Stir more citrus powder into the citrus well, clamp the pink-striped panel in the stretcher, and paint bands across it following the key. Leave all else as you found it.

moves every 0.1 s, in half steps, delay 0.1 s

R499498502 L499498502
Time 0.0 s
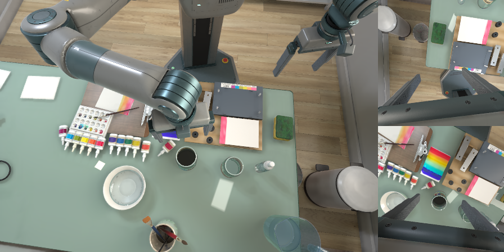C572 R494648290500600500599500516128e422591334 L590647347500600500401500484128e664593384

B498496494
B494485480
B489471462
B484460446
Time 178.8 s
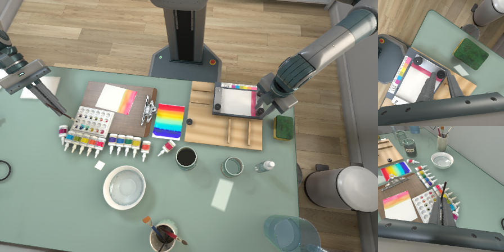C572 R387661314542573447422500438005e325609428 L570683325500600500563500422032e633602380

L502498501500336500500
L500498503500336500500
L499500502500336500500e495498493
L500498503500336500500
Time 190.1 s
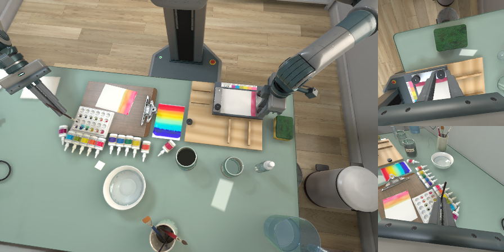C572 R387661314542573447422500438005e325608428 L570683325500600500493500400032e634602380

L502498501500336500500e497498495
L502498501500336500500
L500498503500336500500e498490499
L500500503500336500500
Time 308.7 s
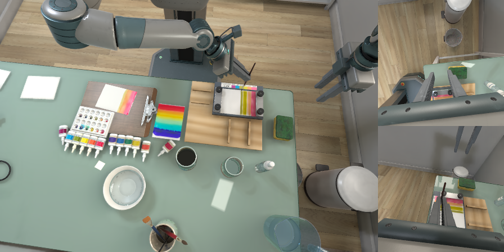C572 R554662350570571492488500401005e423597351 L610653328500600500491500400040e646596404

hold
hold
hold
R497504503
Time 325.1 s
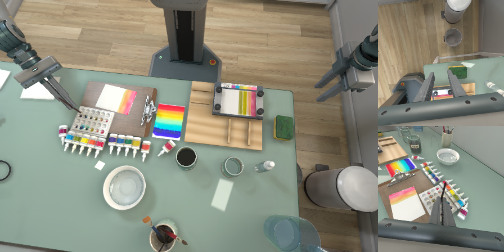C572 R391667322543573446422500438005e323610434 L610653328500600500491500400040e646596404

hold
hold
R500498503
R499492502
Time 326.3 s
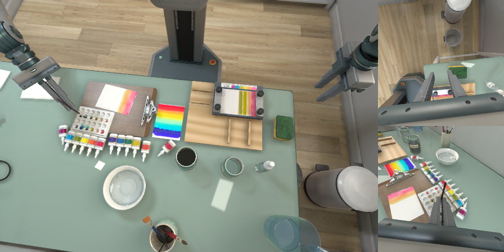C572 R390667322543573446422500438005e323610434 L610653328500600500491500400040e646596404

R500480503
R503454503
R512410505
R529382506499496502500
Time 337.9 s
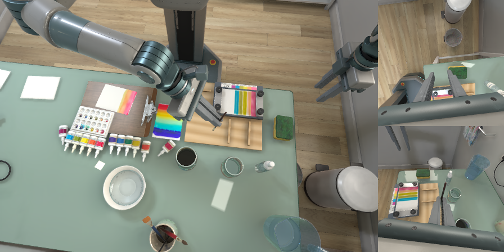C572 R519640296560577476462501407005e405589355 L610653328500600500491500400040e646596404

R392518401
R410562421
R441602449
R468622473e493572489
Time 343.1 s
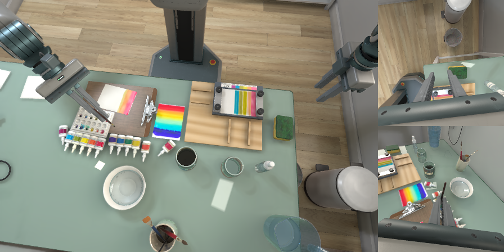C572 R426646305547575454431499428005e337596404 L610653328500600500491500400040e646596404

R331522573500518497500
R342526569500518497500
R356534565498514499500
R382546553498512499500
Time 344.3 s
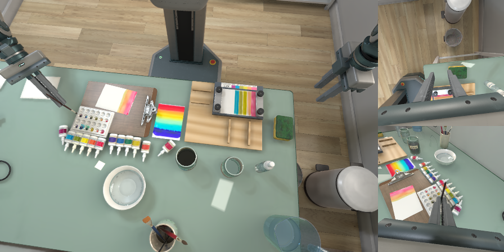C572 R384662323542574447422500438005e323608437 L610653328500600500491500400040e646596404

hold
hold
R502498501
R503498503
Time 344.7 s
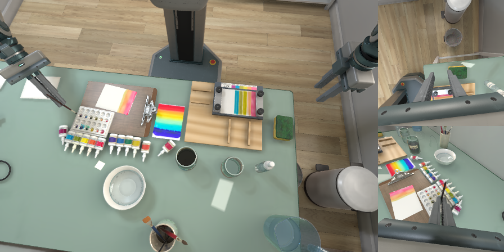C572 R384662323542574447422500438005e323608437 L610653328500600500491500400040e646596404

hold
hold
hold
hold
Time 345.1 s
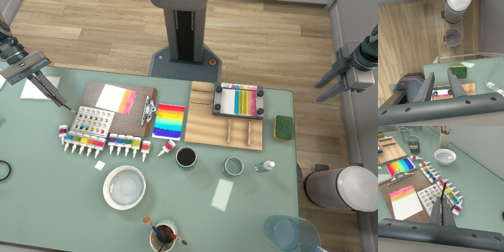C572 R385662323542574447422500438005e323608437 L610653328500600500491500400040e646596404

R500510503
R499520504498500499500
R499528504
R499526504
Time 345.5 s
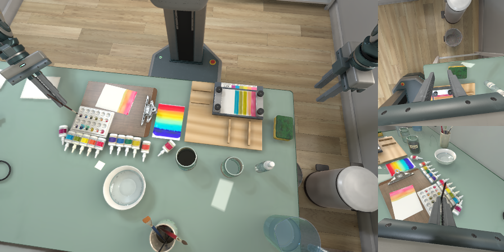C572 R385663323542574447422500438005e323609437 L610653328500600500491500400040e646596404

R500522503498500499500
R499518502
hold
hold
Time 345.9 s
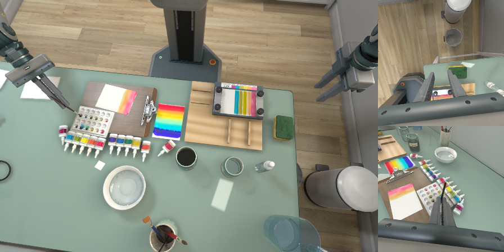C572 R385667323542573447422500438005e323610437 L610653328500600500491500400040e646596404

hold
hold
hold
R500478503
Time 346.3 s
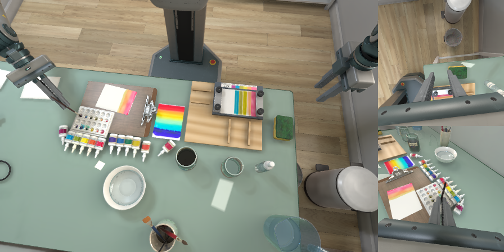C572 R385667323543573446422500438005e323610438 L610653328500600500491500400040e646596404

R502452501
R512408502
R530382501500496500500
R574392501502490501500
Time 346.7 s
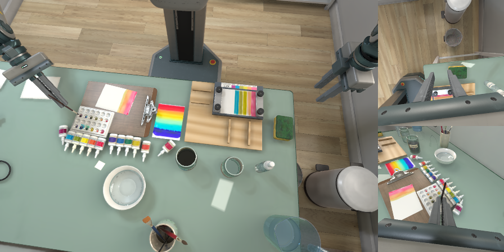C572 R385660323542573446422500438005e323608437 L609653328500600500491500400040e646596404

R621426501502482501500e519460430
R659462502503476503500e528460404
R678482501502474501500e536462390
R685492505502472501500e544462383
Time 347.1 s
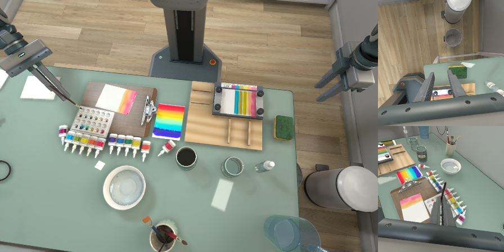C572 R402649323546574451427500431005e326602426 L610653328500600500491500400040e646596404

R687496506500472500500
R687496506500472500500
R685496505500472500500
R685496505501472498500e580472369
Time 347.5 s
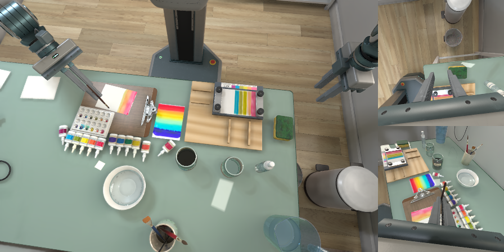C572 R427648323551575457436500423005e332598412 L610653328500600500491500400040e646596404

R685496505501472498500e590472369
R687496506500472497500e601474371
R684498506500472497500e611478374
R684496506500472497500e618484379
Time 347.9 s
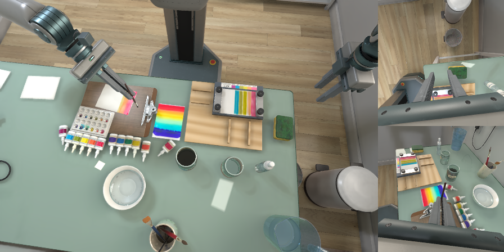C572 R458648324557575467450500414005e349593388 L610653328500600500491500400040e646596404

R682496505498472496500e622490386
R683496508498472496500e630496392
R681496507498472496500e631502401
R681496507498472496500e639506407
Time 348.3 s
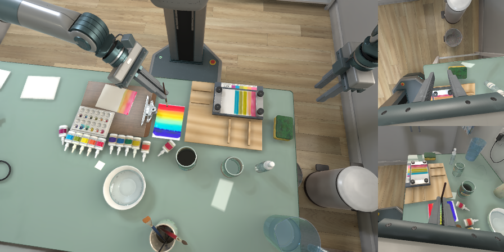C572 R486648324562574476463501407005e368591371 L610653328500600500491500400040e646596404

R681496507497472495500e642510415
R681496507497474495500
R677498506497474495500
R664506505497476495500
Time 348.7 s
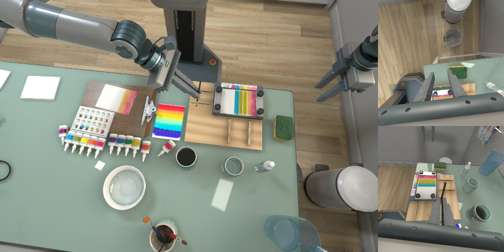C572 R510648325566573484475501403005e384592362 L610653328500600500491500400040e646596404

R645520503498480493500
R618538498
R590554494498492496500
R566562492
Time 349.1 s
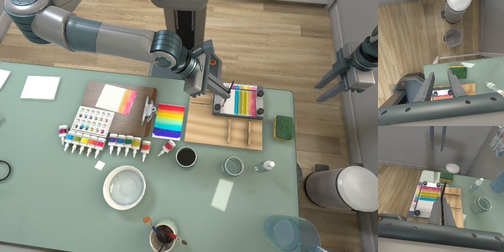C572 R535651325570571491487500401005e407599353 L610653328500600500491500400040e646596404

R548558493
R528542494
R515522497
hold
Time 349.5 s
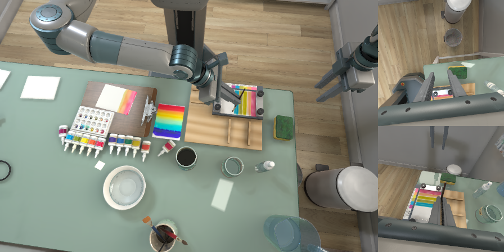C572 R543660324570571492488500401005e414604351 L610653328500600500491500400040e646596404

R500502503
hold
hold
hold
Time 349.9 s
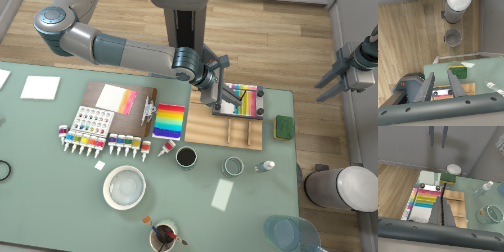C572 R543660324570571492488500401005e414604351 L610653328500600500491500400040e646596404

hold
hold
R495496503
hold
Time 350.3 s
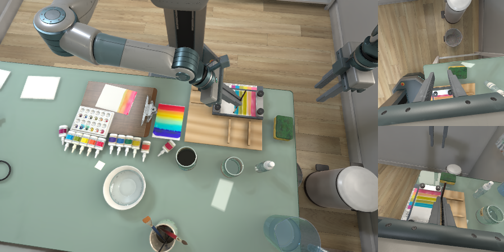C572 R543661324570571492488500401005e414604351 L610653328500600500491500400040e646596404

hold
R497498503
hold
hold
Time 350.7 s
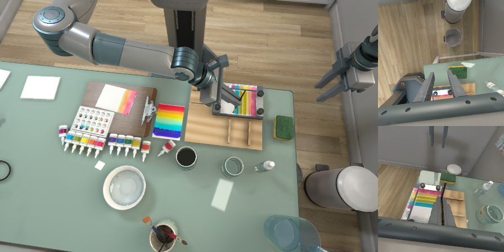C572 R543660324570571492488500401005e413604351 L610653328500600500491500400040e646596404

R499504502
R497510503
R497514503
R497514503
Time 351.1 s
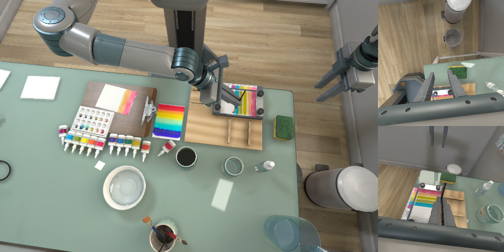C572 R543661324570571492488500401005e413605351 L610653328500600500491500400040e646596404

hold
R499504504
R502504517e506496499
R503504531e502488501
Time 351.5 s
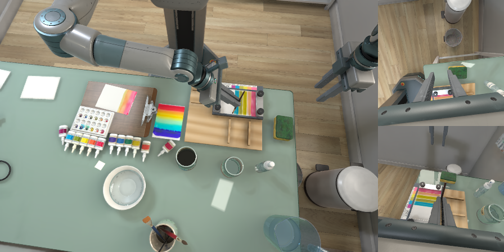C572 R543662324570571492488500401005e413605351 L610653328500600500491500400040e646596404

R504504545e504484501
R505506556e504486501
R506506562e504484501
R506506562
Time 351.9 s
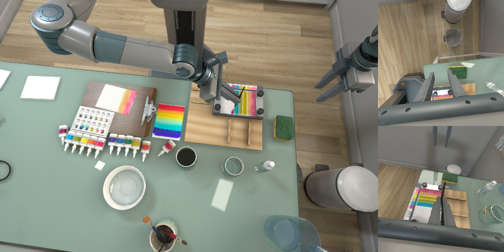C572 R543662328571570490488498401005e413602351 L610653328500600500491500400040e646596404

R506506562
R506506562
R506506565
R506506565
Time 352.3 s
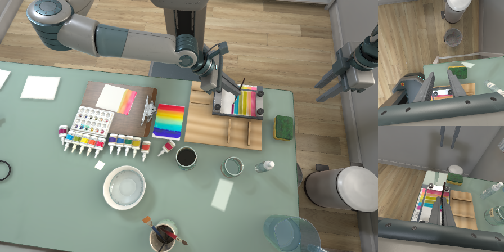C572 R544662337571570490488498401005e414599352 L610653328500600500491500400040e646596404

R506506565
R506506565
R506506562
R505506556e514500499
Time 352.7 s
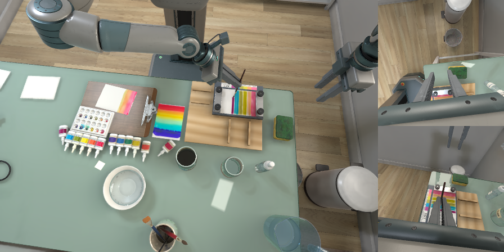C572 R545662344570570490488498401005e414598352 L610653328500600500491500400040e646596404

R504506542
R503504528
R499500517
R497494510
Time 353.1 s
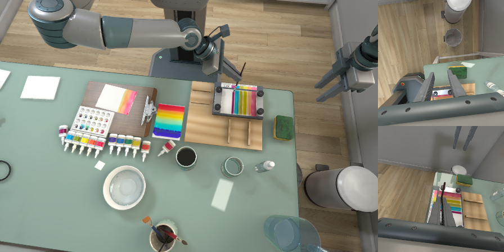C572 R546662350570570490488498401005e416597352 L610653328500600500491500400040e646596404

R492494506
R486496504
R487496503
hold
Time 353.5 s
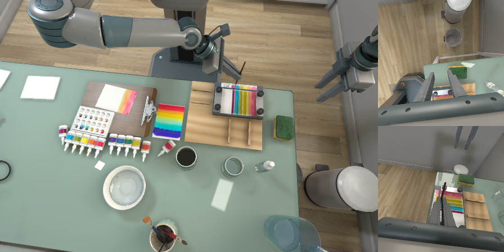C572 R545662351570571492488500401005e414597352 L610653328500600500491500400040e646596404

hold
hold
hold
R497502503
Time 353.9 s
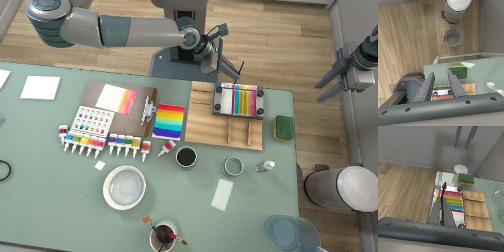C572 R544662351570571492488500401005e414597352 L610653328500600500491500400040e646596404

R497506503
R497508503
R498506499
R497506487
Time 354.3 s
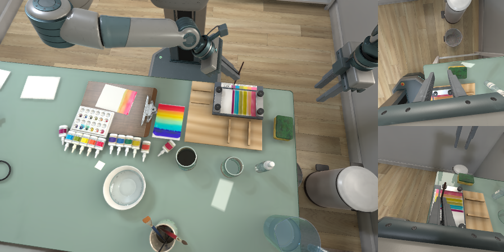C572 R544662351570571492488500401005e414597352 L610653328500600500491500400040e646596404

R494506472
R493506458
R492506447e497500500
R490506443
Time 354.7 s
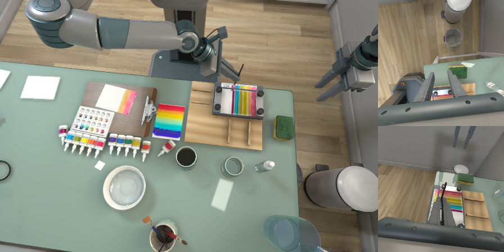C572 R544662348571570493489502401005e413598352 L610653328500600500491500400040e646596404

R490506440
R490506440
R490506440
R490506440
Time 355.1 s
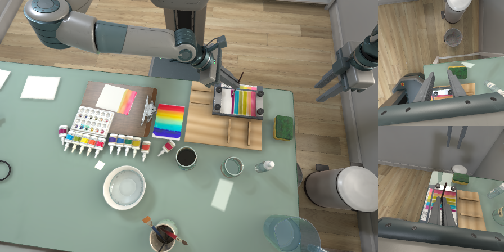C572 R543662340571570494489502401005e412599352 L610653328500600500491500400040e646596404

R488506439
R488506439
R490506440
R490506443
